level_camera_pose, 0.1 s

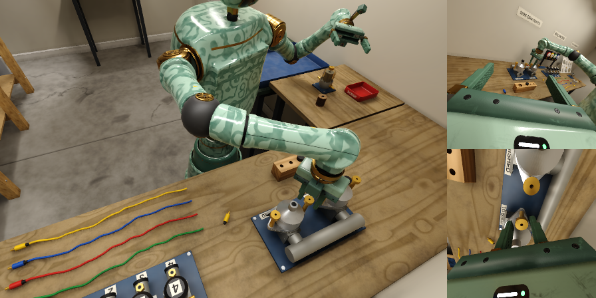R 248 554 330, 1 100 1, 77 0 -64, 34. L 484 368 866, -11 7 -99, -98 -16 10, 110. Base. Camera 701, 2 74 68, 100 -3 0
R562639333501600501577500436034 L621592467489507401402484510110 B500500500

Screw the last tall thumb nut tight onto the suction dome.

R562638333502600501599498483034
